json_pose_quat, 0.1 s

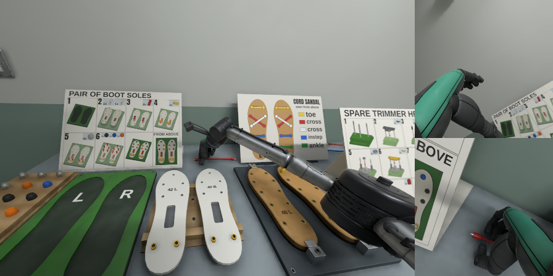R 738 -63 -2, 1 24 -97, 100 -5 -1, 11, tips 17 29 106, 17 66 108, 6 44 71, -10 40 65, -22 40 57. L 474 236 454, 76 1 -65, -65 0 -76, 96, tips 15 12 123, 21 -106 124, 4 -106 125, -13 -107 122, -28 -104 102. Base. Head -8 6. Camera 237 -13 326, 91 -14 -40, -13 -99 4
{"right": {"position": [0.738, -0.063, -0.002], "rotation": [0.085, -0.720, -0.683, -0.085], "gripper": 0.011, "thumb": [0.017, 0.029, 0.106], "index": [0.017, 0.066, 0.108], "middle": [0.006, 0.044, 0.071], "ring": [-0.010, 0.040, 0.065], "little": [-0.022, 0.040, 0.057]}, "left": {"position": [0.474, 0.236, 0.454], "rotation": [0.295, -0.645, 0.641, -0.292], "gripper": 0.096, "thumb": [0.015, 0.012, 0.123], "index": [0.021, -0.106, 0.124], "middle": [0.004, -0.106, 0.125], "ring": [-0.013, -0.107, 0.122], "little": [-0.028, -0.104, 0.102]}, "base": [0.000, 0.000, 0.000], "head": [-0.141, 0.098]}

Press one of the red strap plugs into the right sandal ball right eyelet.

{"right": {"gripper": 0.016, "thumb": [0.017, 0.026, 0.107], "index": [0.017, 0.068, 0.108], "middle": [0.006, 0.044, 0.074], "ring": [-0.010, 0.040, 0.066], "little": [-0.021, 0.040, 0.059]}, "left": {"rotation": [0.294, -0.645, 0.641, -0.293]}, "head": [-0.140, 0.099]}
